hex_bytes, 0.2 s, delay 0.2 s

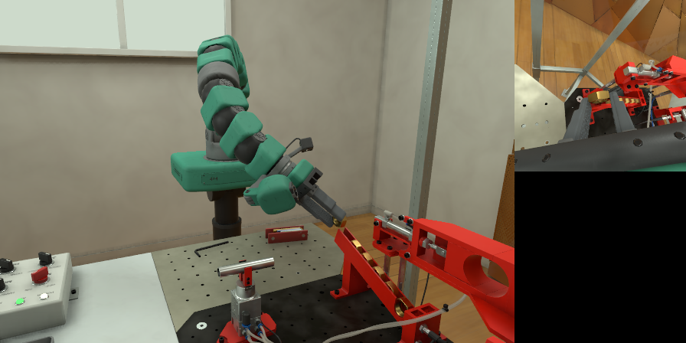R 149 257 647, 76 62 -20, 31 -62 -72, 29. Camera 399, 0 25 97, 100 0 0

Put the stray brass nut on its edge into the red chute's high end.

7FD7FC804800800800FFF
